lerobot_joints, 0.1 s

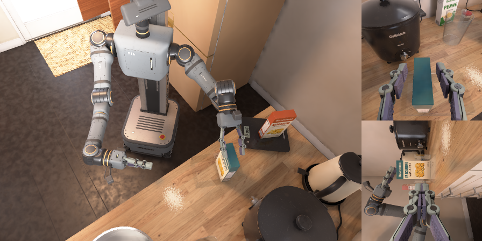R joints 65 -15 39 77 -80 15, 654 162 67, -1 100 -6, 0 -6 -100, 0. L joints 54 49 105 32 -98 19, 594 470 199, 81 30 -50, 34 -94 0, 53. Torso joints 513. Camera 988 291 988, -52 -3 -85, -16 98 6
{"right_j1.pos": 64.7, "right_j2.pos": -15.4, "right_j3.pos": 39.3, "right_j4.pos": 77.1, "right_j5.pos": -79.7, "right_j6.pos": 15.2, "right_grip.pos": 0, "left_j1.pos": 54.1, "left_j2.pos": 49.2, "left_j3.pos": 104.9, "left_j4.pos": 32.1, "left_j5.pos": -98.2, "left_j6.pos": 19.4, "left_grip.pos": 50, "t1.pos": 513.4}

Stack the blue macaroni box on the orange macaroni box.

{"right_j1.pos": 64.6, "right_j2.pos": -15.4, "right_j3.pos": 39.4, "right_j4.pos": 77.1, "right_j5.pos": -79.7, "right_j6.pos": 15.2, "right_grip.pos": 0, "left_j1.pos": 47.2, "left_j2.pos": 53.9, "left_j3.pos": 107.5, "left_j4.pos": 35.6, "left_j5.pos": -93.2, "left_j6.pos": 24.0, "left_grip.pos": 50, "t1.pos": 513.4}
